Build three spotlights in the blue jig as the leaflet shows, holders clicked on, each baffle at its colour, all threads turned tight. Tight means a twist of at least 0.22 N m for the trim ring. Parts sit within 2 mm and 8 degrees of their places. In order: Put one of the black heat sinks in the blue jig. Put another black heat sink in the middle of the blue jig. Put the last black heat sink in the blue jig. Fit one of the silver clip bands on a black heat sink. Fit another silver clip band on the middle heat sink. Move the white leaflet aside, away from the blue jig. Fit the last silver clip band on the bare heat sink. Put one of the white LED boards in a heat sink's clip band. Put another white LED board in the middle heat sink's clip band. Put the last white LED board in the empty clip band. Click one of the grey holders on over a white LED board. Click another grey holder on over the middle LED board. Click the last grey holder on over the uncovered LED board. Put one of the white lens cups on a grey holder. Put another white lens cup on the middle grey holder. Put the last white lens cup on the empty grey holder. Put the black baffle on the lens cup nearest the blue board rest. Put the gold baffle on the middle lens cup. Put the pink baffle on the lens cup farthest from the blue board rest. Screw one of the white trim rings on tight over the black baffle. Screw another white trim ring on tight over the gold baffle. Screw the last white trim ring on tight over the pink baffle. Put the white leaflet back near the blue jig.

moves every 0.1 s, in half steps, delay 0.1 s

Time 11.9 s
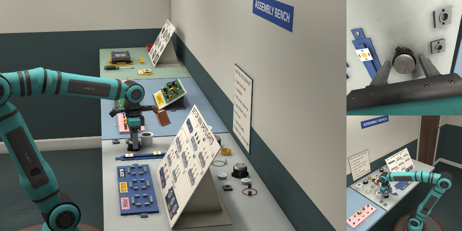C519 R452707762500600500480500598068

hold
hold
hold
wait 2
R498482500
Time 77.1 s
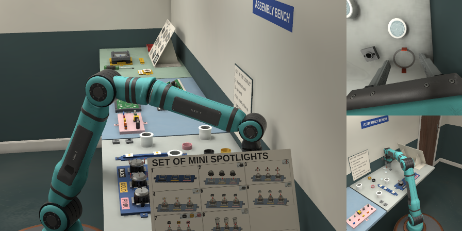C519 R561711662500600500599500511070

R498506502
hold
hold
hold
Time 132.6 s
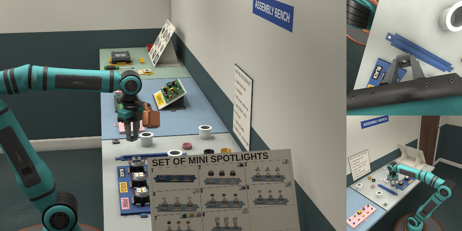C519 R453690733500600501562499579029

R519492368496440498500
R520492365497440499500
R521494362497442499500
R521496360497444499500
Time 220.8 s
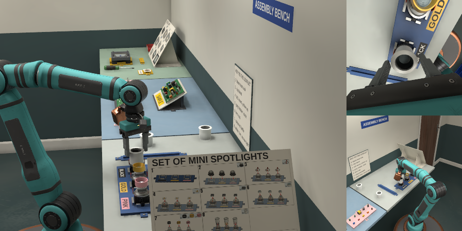C519 R459691701500600500434500425070

R499500498500470500481
hold
R498502501500524500500
R498502501500570500500
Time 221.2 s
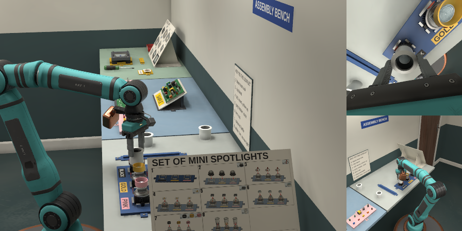C519 R459691700500600500451500413058

R498502501500610500500
R497502500500630500500
R497502500500638500504
R498502499500638500500
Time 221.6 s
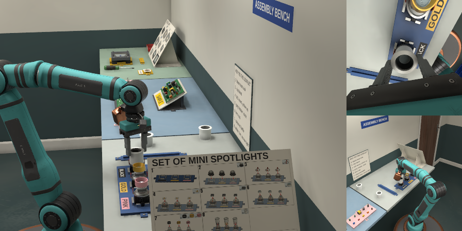C519 R459691700500600500414500449058

R498502499500638500500
R498502500502638500500
R498502500500640498500
R498502501499640498500
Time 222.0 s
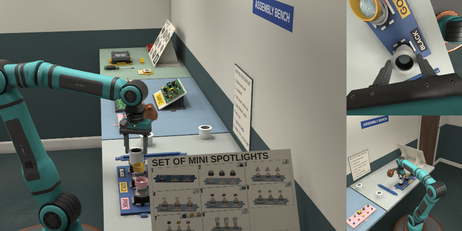C519 R459691700500600500404500529058

R498502501500638500500
R498500501500638500500
R497500500500638500500
R498500499501638498500
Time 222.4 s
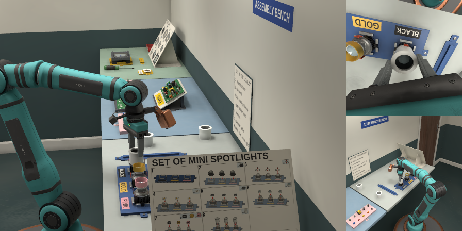C519 R459691700500600500466500594058

R498500500500638498500
R498500500500638500500
R498500500500638500500
R500500500500636500500
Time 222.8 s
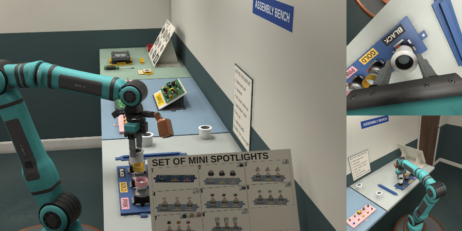C519 R459691700500600500538499593058

R500500500500636500500
R500500500499636501500
R498500499500638500500
R498500499500638500500
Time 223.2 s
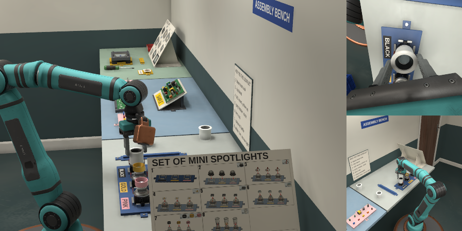C519 R459691700500600500594500535058

R498500500500638500500
R498500500500636500500
R498500501501636502500
R499500498501636502500
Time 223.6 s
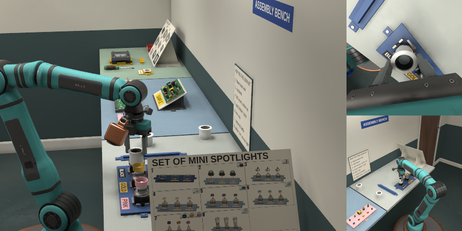C519 R459691701500600500589499454058

R499500498501636502500
R498500499500638500500
R498500499500612500500
R498500499500568500500
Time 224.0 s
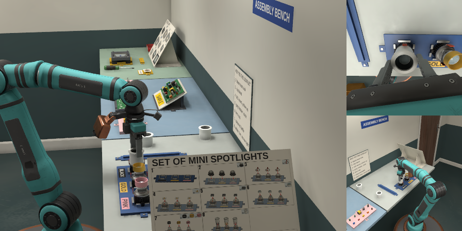C519 R459691700500600500527500404058

hold
R498500500500508500500
hold
hold
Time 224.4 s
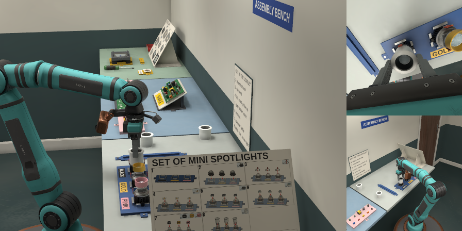C519 R459691700500600500497500400058

R498498500500500500512
hold
hold
hold
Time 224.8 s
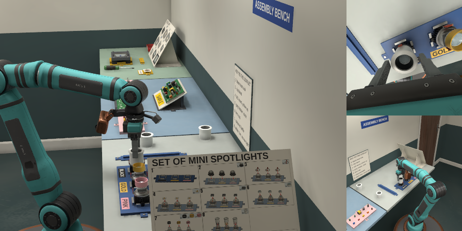C519 R459691701500600500497500400070

R498498500500492500500
R498498500500454500500
R498498500500410500500
R498498500500378498500
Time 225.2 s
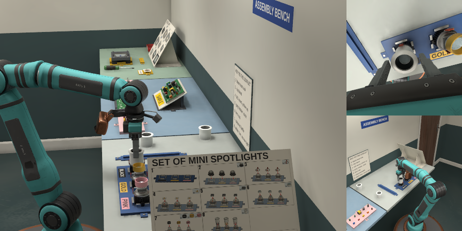C519 R459691701500600500512500401070

R498498500500366498500
R498498499500364500500
R498498499500364500500
R499498499500364500500
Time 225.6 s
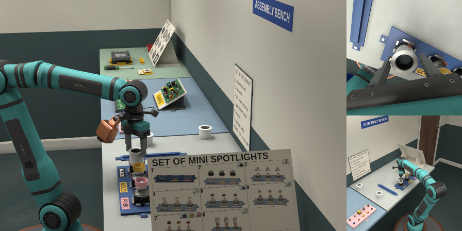C519 R459691701500600500585500447070

R499498498499362498500
R498498501499362498500
R498500500500362498500
R498500500500364500500
